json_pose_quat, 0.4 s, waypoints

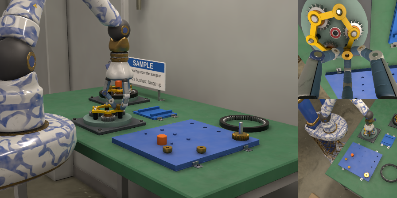R 469 112 893, 0 1 -100, 75 -66 -1, 20, tips 0 -18 146, 15 8 146, -15 10 146. Base. Camera -350 -1003 1223, 63 74 -22, 76 -65 0
{"arm": {"position": [0.469, 0.112, 0.893], "rotation": [0.003, -0.912, -0.410, -0.001], "gripper": 0.020, "thumb": [0.000, -0.018, 0.146], "index": [0.015, 0.008, 0.146], "middle": [-0.015, 0.010, 0.146]}, "base": [0.000, 0.000, 0.000]}

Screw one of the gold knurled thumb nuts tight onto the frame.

{"arm": {"position": [0.469, 0.111, 0.895], "rotation": [0.003, -0.999, 0.039, 0.000], "gripper": 0.005, "thumb": [0.000, 0.001, 0.136], "index": [-0.009, -0.001, 0.132], "middle": [0.005, -0.007, 0.131]}}
